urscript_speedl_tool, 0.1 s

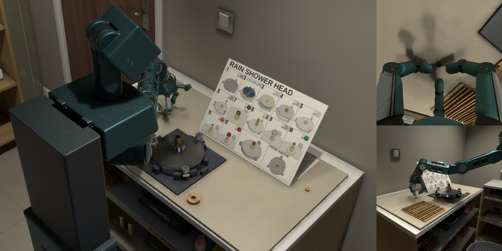R -58 1129 1562, 0 100 0, -66 0 -75, 29, tips 0 -23 137, 20 11 136, -20 11 137. Base. Camera 1171, 2 61 79, 100 -3 0

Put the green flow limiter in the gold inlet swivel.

speedl(in_tool([-0.001, 0.000, 0.011, 0.00, 0.00, -0.09]), a=5)
rq_move(204)
set_thumb([0.000, 0.000, 0.000])
set_index([0.000, 0.000, 0.000])
set_middle([0.000, 0.000, 0.000])
set_base([0.000, 0.000, 0.00])
